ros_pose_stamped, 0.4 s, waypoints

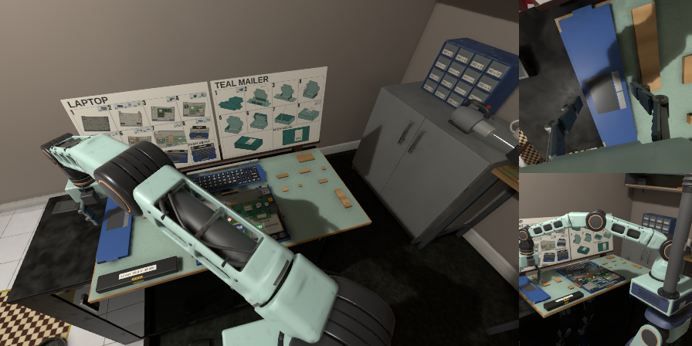R 521 479 38, -1 1 -100, 5 -100 -1, 106. Base. Camera -2 116 685, 67 -16 -72, -23 -97 0
pose: {position: {x: 0.5214, y: 0.4789, z: 0.0385}, orientation: {x: -1.000, y: -0.025, z: 0.003, w: 0.003}}
gripper: {position: 0.1057}
base: {forward: 0.0000, left: 0.0000, turn_left: 0.000}

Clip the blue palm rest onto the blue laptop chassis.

pose: {position: {x: 0.5211, y: 0.4787, z: 0.0345}, orientation: {x: -1.000, y: -0.025, z: 0.002, w: 0.001}}
